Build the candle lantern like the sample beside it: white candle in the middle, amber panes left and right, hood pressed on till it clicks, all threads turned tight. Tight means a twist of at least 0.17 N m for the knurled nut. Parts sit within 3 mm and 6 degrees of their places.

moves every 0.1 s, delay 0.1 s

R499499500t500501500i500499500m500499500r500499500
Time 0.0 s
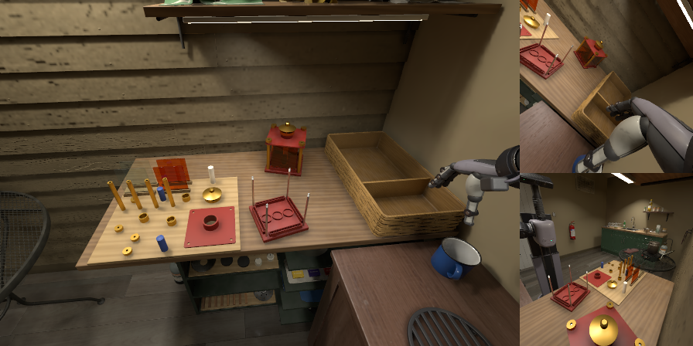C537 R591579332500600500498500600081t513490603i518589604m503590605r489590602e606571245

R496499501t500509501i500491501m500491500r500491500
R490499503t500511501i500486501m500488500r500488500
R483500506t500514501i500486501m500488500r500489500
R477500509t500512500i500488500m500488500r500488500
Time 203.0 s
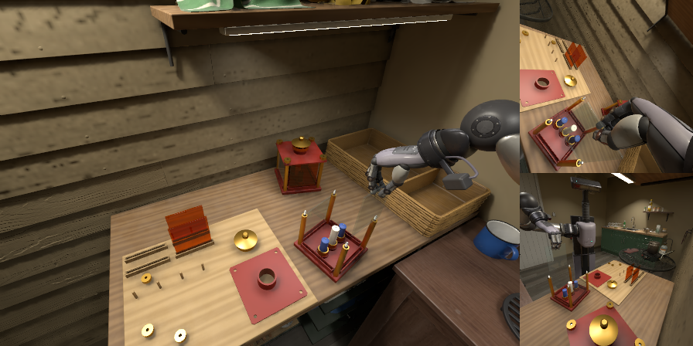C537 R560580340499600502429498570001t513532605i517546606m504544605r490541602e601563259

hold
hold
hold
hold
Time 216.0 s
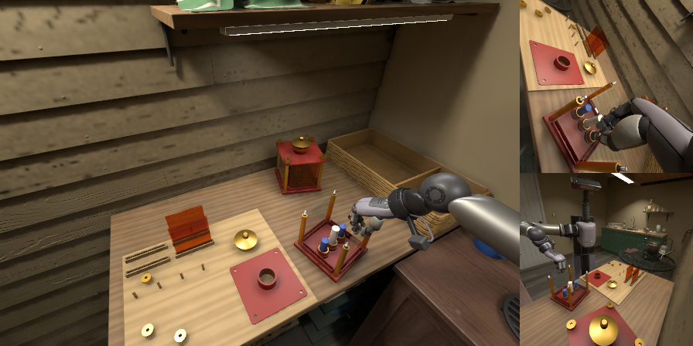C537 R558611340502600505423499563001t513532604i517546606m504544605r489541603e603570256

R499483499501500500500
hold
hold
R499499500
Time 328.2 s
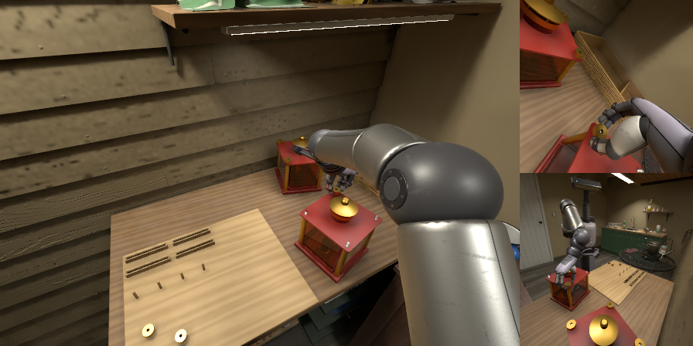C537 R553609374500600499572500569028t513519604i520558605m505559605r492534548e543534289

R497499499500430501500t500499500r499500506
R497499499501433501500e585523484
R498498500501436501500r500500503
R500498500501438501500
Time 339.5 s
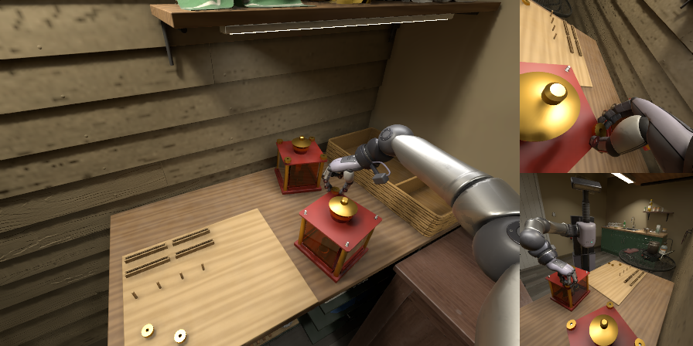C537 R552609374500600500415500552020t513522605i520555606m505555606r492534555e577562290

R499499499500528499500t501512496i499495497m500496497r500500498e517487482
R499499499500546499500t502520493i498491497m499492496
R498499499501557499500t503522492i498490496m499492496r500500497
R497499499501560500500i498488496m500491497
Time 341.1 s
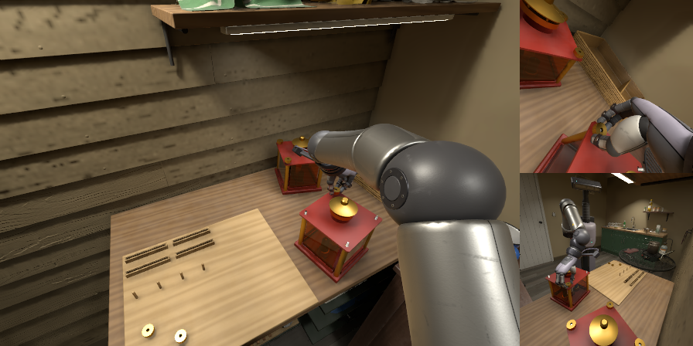C537 R552609374500600500586500552015t513525604i520553605m504552604r492536547e539536291

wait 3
R499498500
hold
hold
R499498500500502500500
R499498500500514500500
R499498500500529500500
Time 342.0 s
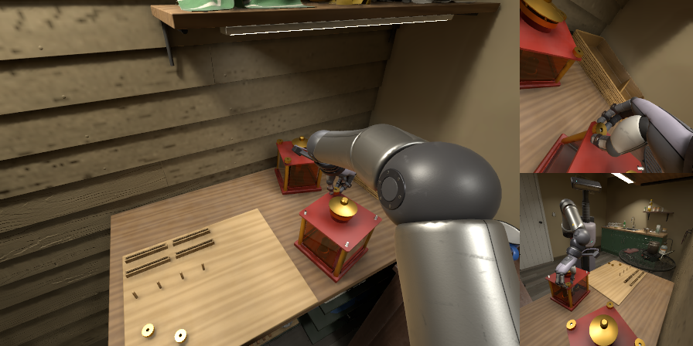C537 R552609374500600500587500549015t513525604i520553605m504552604r492536547e538537292

R499498500500540500500
R499498500500542500500
R499498499500530499500
hold
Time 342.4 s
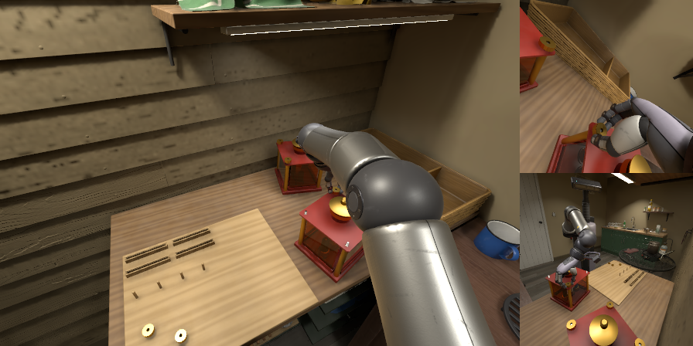C537 R553609374500600499600500508015t512525604i520553605m504552605r492536547e533547298

R499498499500506500500
hold
hold
hold
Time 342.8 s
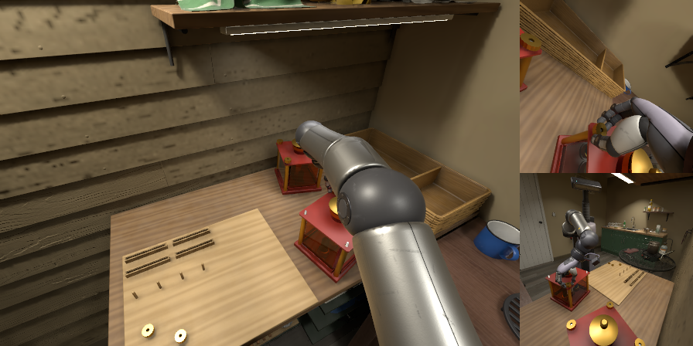C537 R552609374499600499600501502015t513525604i520553605m504552605r492536547e533549299

Rt501511497i499494499m500496499
R499498500501496500500t500499500i500499500m500499500
R499498500501478500500t500498500i500501500m500501500e508477489
R499498500500458500500t500498500i500503500m500502500
R498498499500443500500t501497500i500504500m500504500
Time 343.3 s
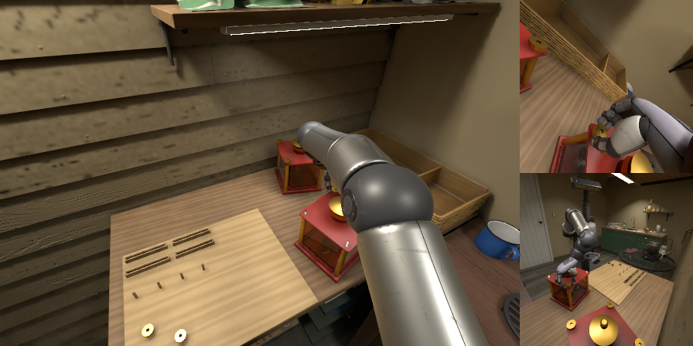C537 R553608375500600500597500522020t512522604i520554605m504554605r492536547e535543296

R498499498500437500500t501495500i500506500m500506500r500499502e535461473
R498499497500436501500t500495500i500505500m501506500r500499504
R498500498500435501500t500497500r500499504
R497499499500435501500t500499500r500499505
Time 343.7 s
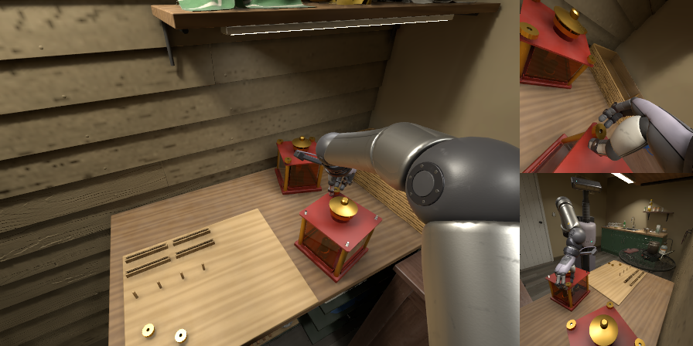C537 R553609374500600499565501576030t513517604i520560605m505560605r492535550e544534289

R497499499500435501500r500499504
R498499499501437501500t500501500r500500504
R500498500501440501500t500504500i500497500m500497500r500500502
R502498500501457501500t500511500i500495500m500495500
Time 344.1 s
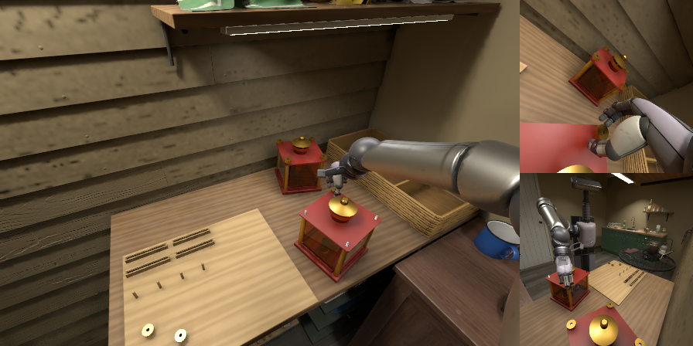C537 R551609374500600499496501600031t513517604i520560605m505561605r492534555e567537284

Rt500505500m500495500
R500498499501492500500t500505500i499495500m500495500
R499499499501501500500t499499500i500495500m500495500
R499500500500515500500t499503499i500499500m500499500e490487499
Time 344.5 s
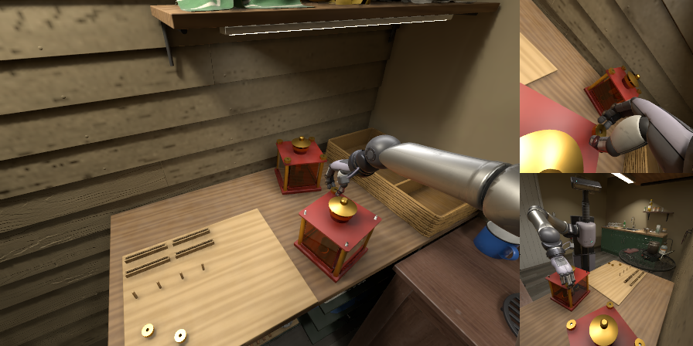C537 R552608374500600500468500595020t513522605i520555605m505555605r492534555e579548283

R499500500499531500500t500510497i499498499m500498498r500500499
R498500499499543499500t501517495i499495498m500495497r500500497
R499499499500548499500t502517495i499494498m500493497e443462506
R500498500501549499500t503518494i499494498m500491497
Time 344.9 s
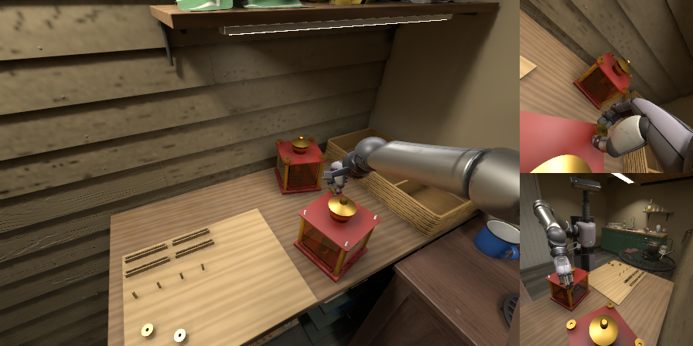C537 R552609374500600499508501600016t511525604i520552605m505555605r492534553e566537284

R500498500501547499500t504519494i499493498m499490496r500500498
R500498500501535499500t505520493i499492497m499489495r500500498
Rt505521492i499491497m499488495r500500498
Rr500500498
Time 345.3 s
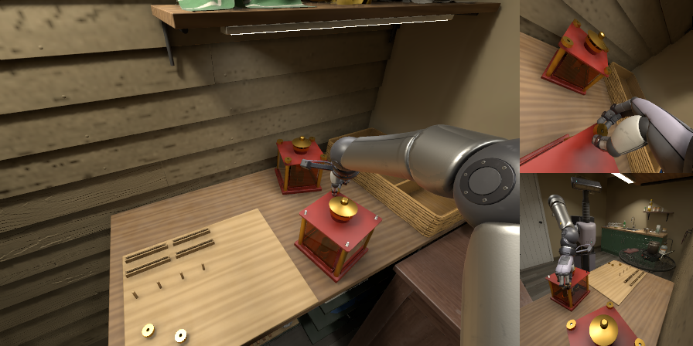C537 R552609374500600500549500587015t511525604i520551604m505555605r492534551e551532286

hold
Rt506521492r500501498
hold
R499498500500507499500
R499498499500522499500
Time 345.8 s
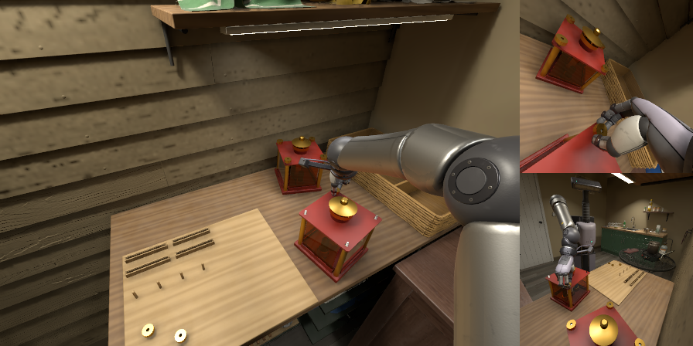C537 R552609374500600500551500586015t511525604i521551604m505554605r492535548e550532287

R499498499500536499500t506521492r500501499
R499498499500545500500e468515516
R499498499500540500500
R499498499500526500500
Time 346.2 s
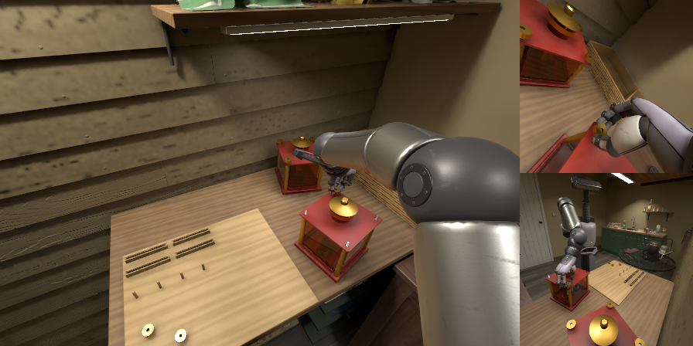C537 R552609374500600499580500560015t511526604i521552605m505554605r492536547e542534289

hold
Rt509521492
hold
hold
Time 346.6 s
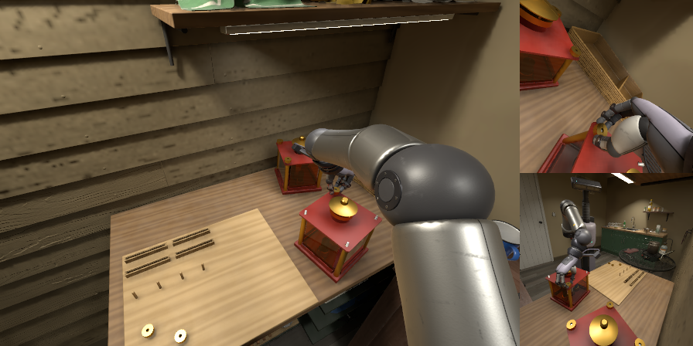C537 R552609374500600499588501547015t511526604i521551605m505554605r492536547e538537292

Rt509521492i497491496
hold
R500498498
hold
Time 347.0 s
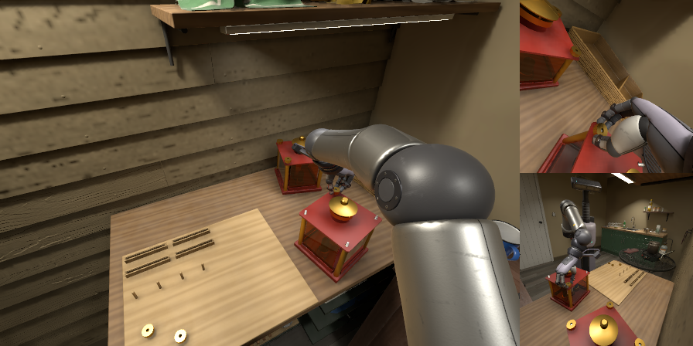C537 R552609374500600499588501547015t511526604i520552604m505554605r492536547e538537292

Rt510521492
hold
hold
R500498498500505499500
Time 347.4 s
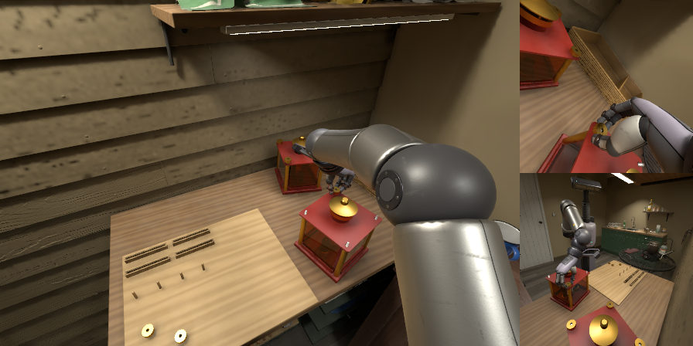C537 R552609374500600499588501547015t513525604i520552604m505554605r492536547e538537292

R500498499500510499500
R500498499500513499500
R500498499501514500500
R500498498
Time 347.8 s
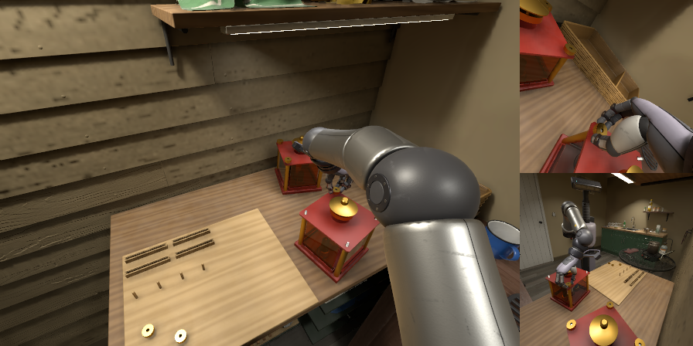C537 R552609374500600499593500537015t513525604i520552604m505554605r492536547e537540293

hold
R500498498500502500500
hold
hold
hold
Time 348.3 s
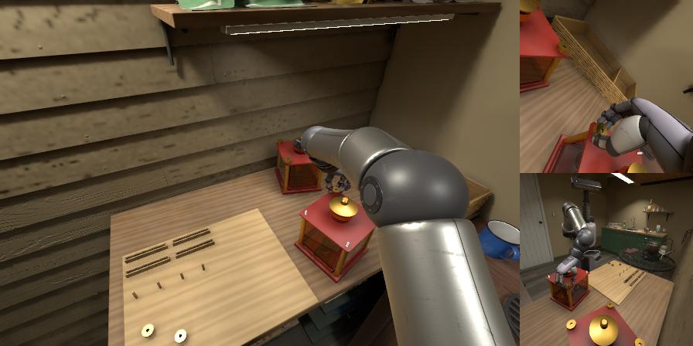C537 R552609374500600500595500533015t513525604i520552604m505554605r492536547e536540294

R500498498500487500500
R500498498500475500500t506516495i498492498m500492497
R499498498500471500500t502506499i499497499m500497499
R499498499500477500500t499499500i500501500m500501500
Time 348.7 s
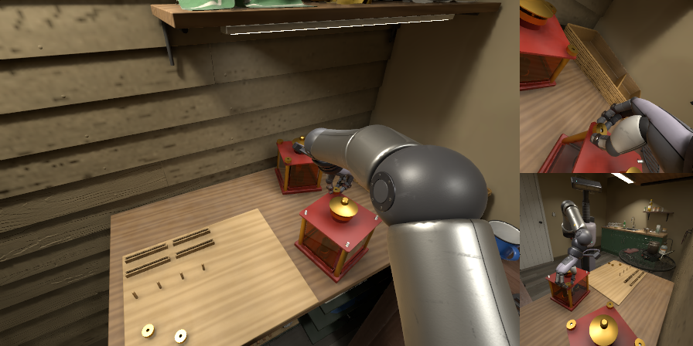C537 R553609374500600499588500548015t515525604i520552605m505554605r492536547e538538292

R499497499500485500500t498498500i500502500m500503500
R499497499500491500500t498497500i500503500m500504500
R499497499500495500500t498496500i500504500m500504500
R499498499t499494500i500506500m500505500r500499504
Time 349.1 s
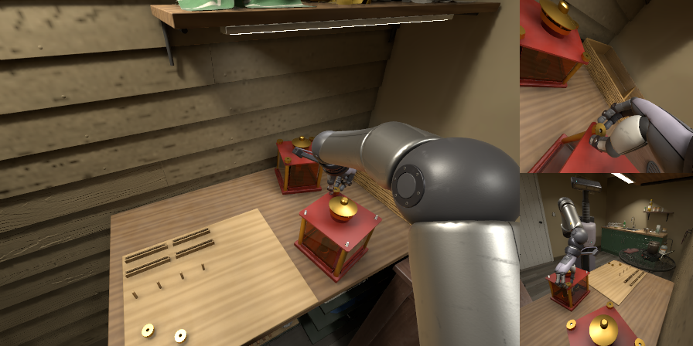C537 R552608374500600499578500563022t514522605i520555605m505557605r492536547e541534290

Rr500498505
Rr500498506
Ri500502501r500499504
Rr500500503
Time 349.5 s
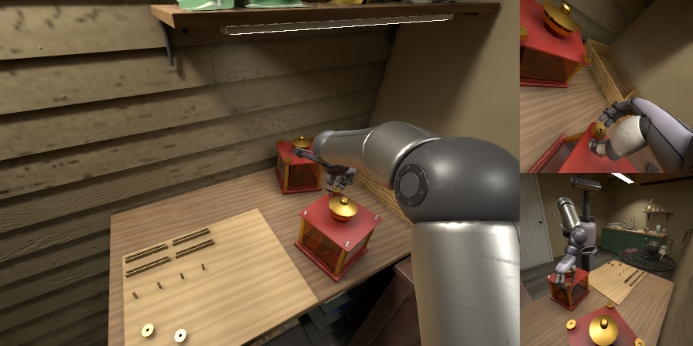C537 R552608374500600499577500564031t513517605i520560605m505561605r492534553e541534290

Rm501500500
Ri499500500
R499500499
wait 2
R498493499e504498498
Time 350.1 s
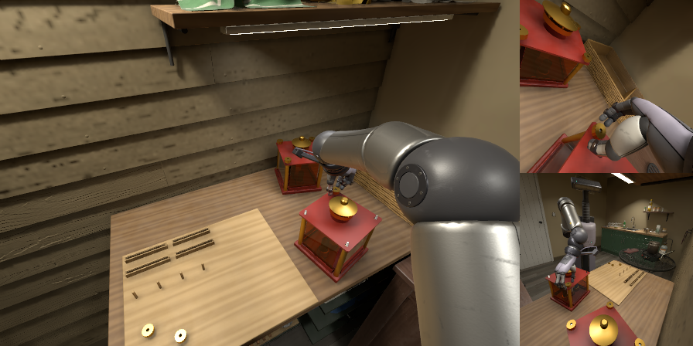C537 R552608374500600499577500564032t513517605i520561606m506561605r492534555e541534290

R497486498500498500500t500498500i500502500m500502501
R491477495501495500500
R485472489500490500500m500502500
R476475483500484500500
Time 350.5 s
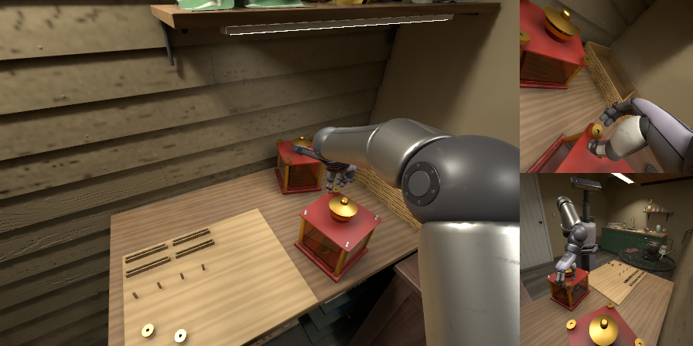C537 R551604373500600500575500566035t513515605i520563606m506563606r492534555e542531287

R470482479500480500500
R466492477500477500500
R465498476500476500500
R464503476500476500500e505486482
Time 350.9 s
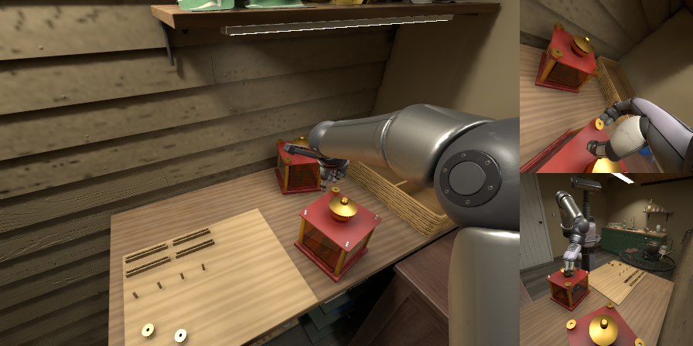C537 R543598368500600500561500579036t513515604i520563606m506563605r492534555e543525281

R465505476500476500500
R465506476500476500500
R465506476500476501500
R464507476500476501500
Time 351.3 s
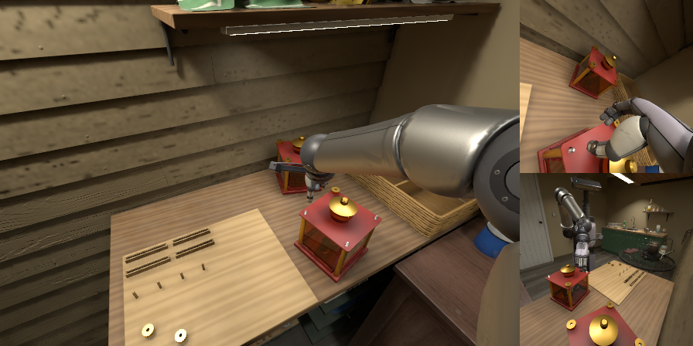C537 R530600359501600500533500594036t513515604i520563606m506563605r492534555e544520274

R464508476500476501500
R465509476500476500500
R465511476500476500500
R465512476500476500500e503500498
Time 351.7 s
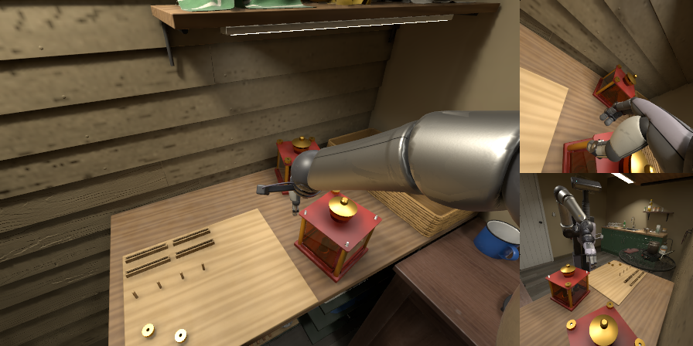C537 R519603353500600500509500600036t513515604i520563606m506563605r492534555e544518272

R465513476500476500500e503501501
R465513476499476500500e502502502
R465513476499476501500e499502504
R465513476500476501500e498503505
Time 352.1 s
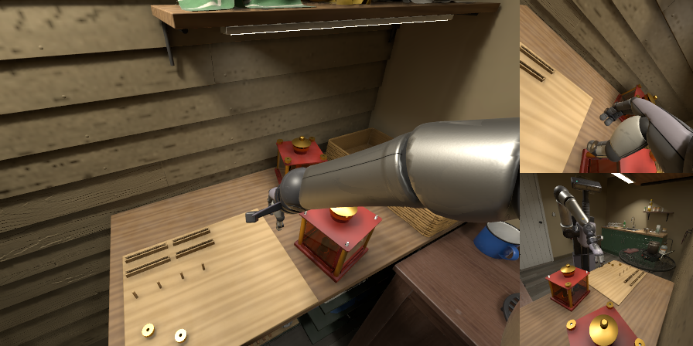C537 R506608344500600500478500597036t513515605i520563606m506563605r492534555e544518272

R465513476500476501500e498504507
R465513476500476500500e498505508
R465513476500476500500e498507510
R465513476500476500500e500509513
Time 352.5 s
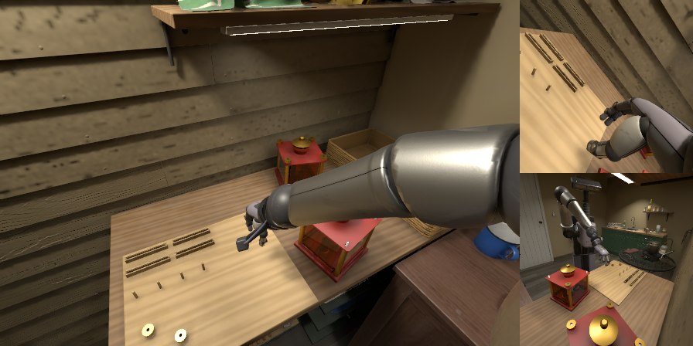C537 R496612337500600500455500589036t513515604i520563606m506563605r492534555e543519273

R465513476500477500500
R465513477500477501500
R465513477500476501500
R465513477500476501500
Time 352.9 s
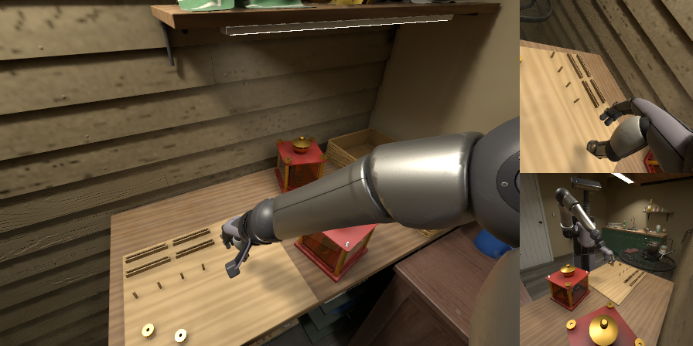C537 R484616329500600500432500573036t513515604i520563606m506563605r492534555e542522277

R465512477500476500500
R466513476500476500500
R465513476499476500500
R465513476499476501500
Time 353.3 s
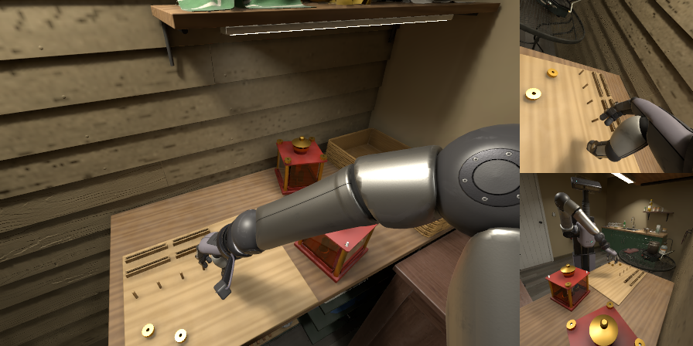C537 R472621322500600501414500551036t513515605i520563606m506563605r492534555e544530286

R465513476500476500500
R465512477500476501500
R465513476500476500500
R465513476500476500500
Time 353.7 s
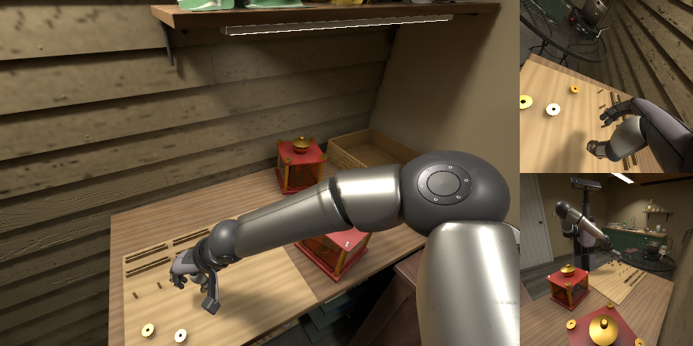C537 R461625314500600500403500526036t513515605i520563606m506563605r492534555e544541295

R466513476500476500500
R465513476500476501500
R466513476500477501500e478541513
R469513478500479501500
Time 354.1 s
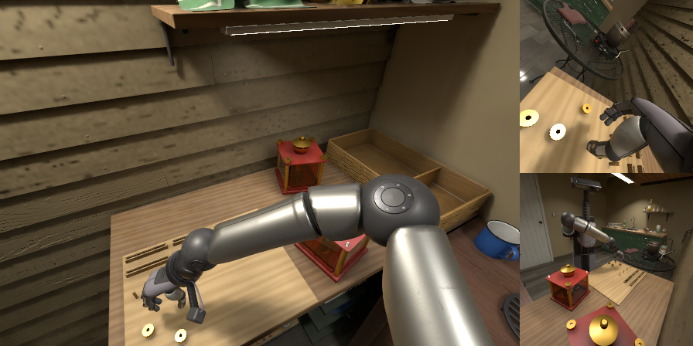C537 R448631305500600500400500494036t513515604i520563606m506563605r492534555e537558302

R473513482500482500500
R482514487500487500500
R489514492500492500500
R496511496
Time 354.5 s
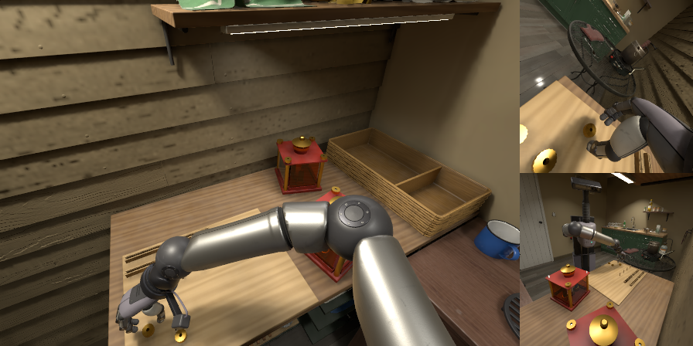C537 R440634300500600500403500476036t513515604i520563606m506563605r492534555e531565304

R499507499
hold
hold
hold
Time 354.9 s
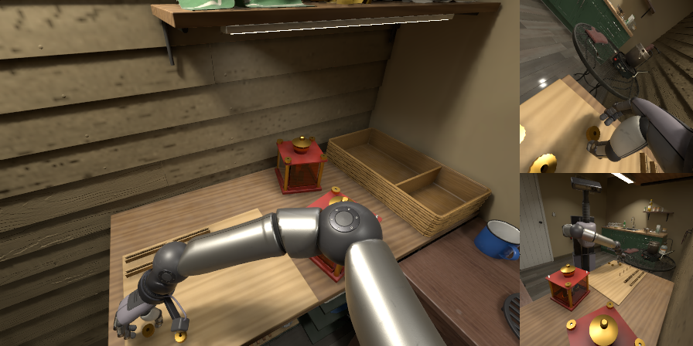C537 R439638299500600500404500473036t513515604i520563606m506563605r492534555e530568304

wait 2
R500503500
R500507500
R500510500
R499510500t500505500i500495500m500496500
